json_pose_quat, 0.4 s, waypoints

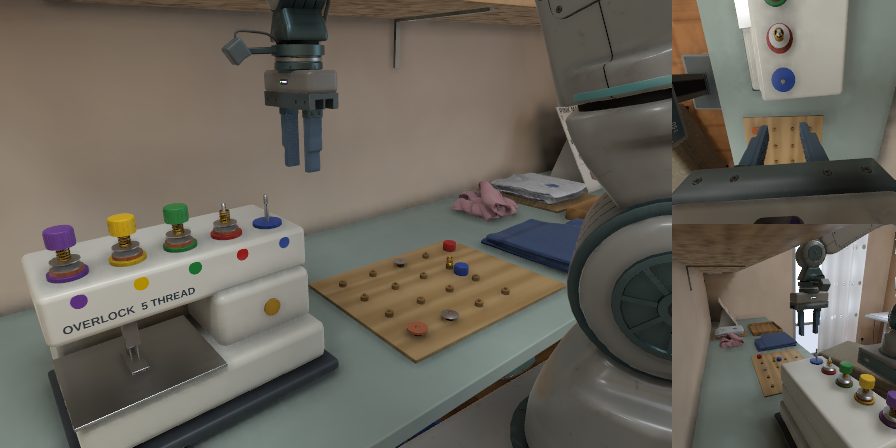R 512 23 288, 0 1 -100, 100 8 0, 40. Base. Camera -44 329 418, 79 -51 -34, -55 -83 -2
{"arm": {"position": [0.512, 0.023, 0.288], "rotation": [0.003, -0.677, -0.736, -0.003], "gripper": 0.040}, "base": [0.000, 0.000, 0.000]}

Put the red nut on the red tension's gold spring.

{"arm": {"position": [0.542, -0.114, 0.220], "rotation": [0.002, -0.677, -0.736, -0.001]}}
